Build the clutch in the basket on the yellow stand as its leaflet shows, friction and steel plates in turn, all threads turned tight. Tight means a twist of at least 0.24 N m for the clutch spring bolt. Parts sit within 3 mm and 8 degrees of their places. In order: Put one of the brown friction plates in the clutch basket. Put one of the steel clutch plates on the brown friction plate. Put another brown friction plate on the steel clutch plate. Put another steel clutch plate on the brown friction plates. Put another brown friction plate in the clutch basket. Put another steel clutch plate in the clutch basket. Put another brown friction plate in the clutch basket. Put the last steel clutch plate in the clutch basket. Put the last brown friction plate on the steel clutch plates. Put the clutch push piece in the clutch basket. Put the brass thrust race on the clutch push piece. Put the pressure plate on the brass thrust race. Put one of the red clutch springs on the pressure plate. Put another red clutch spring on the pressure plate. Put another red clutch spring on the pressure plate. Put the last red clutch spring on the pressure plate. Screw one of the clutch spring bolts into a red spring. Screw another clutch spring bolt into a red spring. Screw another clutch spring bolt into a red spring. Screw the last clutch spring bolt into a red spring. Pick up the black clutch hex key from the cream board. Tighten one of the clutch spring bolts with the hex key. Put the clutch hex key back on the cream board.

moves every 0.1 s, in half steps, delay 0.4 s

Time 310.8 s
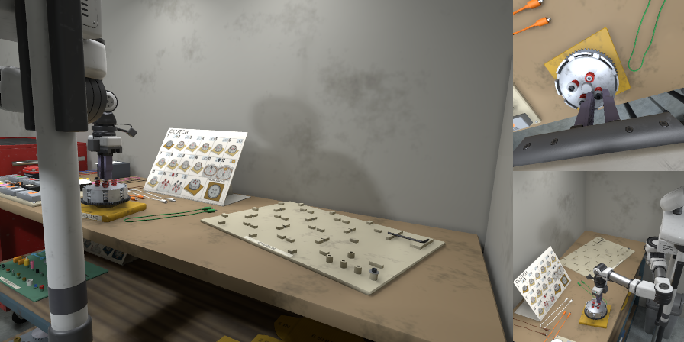C509 R385550495500600500582500443016e324488429

R500500500498408501500e497500499
R500500500500390500500
R500500500500388500500
R499500498498388501500
R500500500498390501500
R498500501500390500500
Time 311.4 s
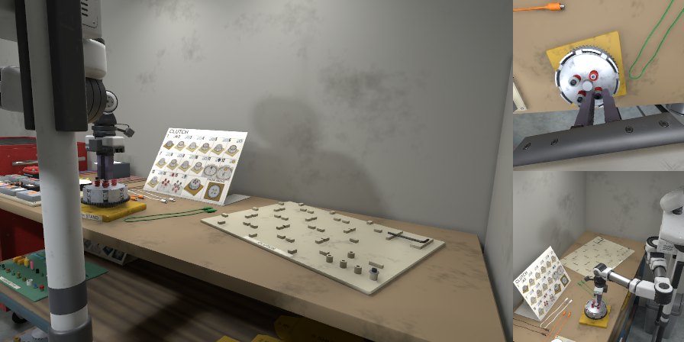C509 R385550495500600500596500473016e324488429

R498500501500390500500
R500500500500390500500
R500500500498388501500e500498500
R500500500498388501500
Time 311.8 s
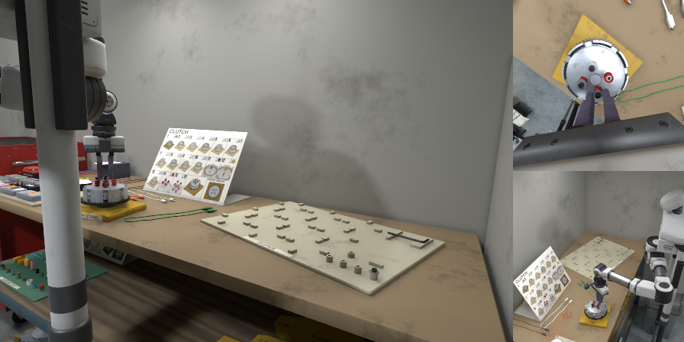C509 R385550495501600500585500553016e324486429

R500500500500390500500
R500500500500390500500
R500500500498390501500
R500500500498390501500
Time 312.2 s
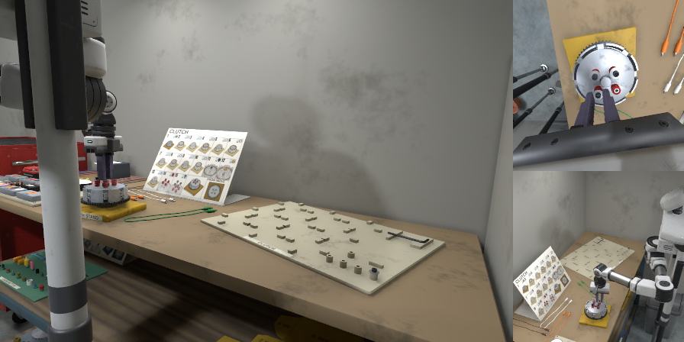C509 R385550495501600500518500598016e324484429

R500500500500388500500
R500500500501388502500
R500500500500390500500e502492499
R500500500500390500500
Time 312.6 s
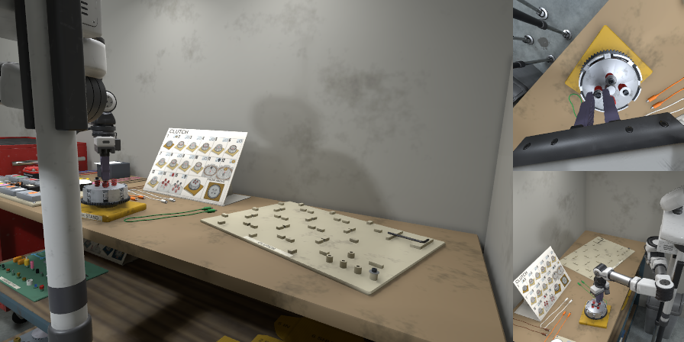C509 R385550495501600500440501580016e324482429

R500500500498390501500
R500500500498390501500
R500500500500388500500e502490499
R500500500500388500500
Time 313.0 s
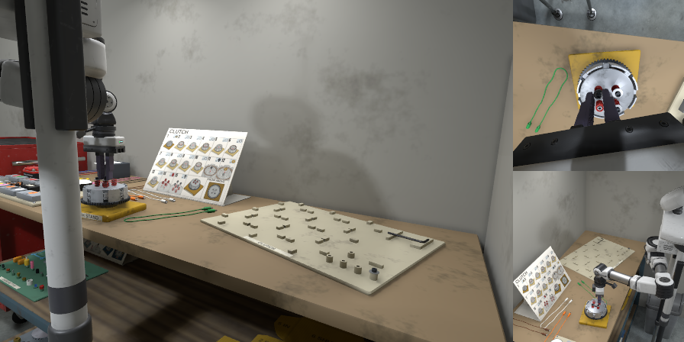C509 R385550495501600501400501509016e325479429

R500500500498390501500
R500500500498390501500
R500500500500390500500
R500500500501390502500e502486499
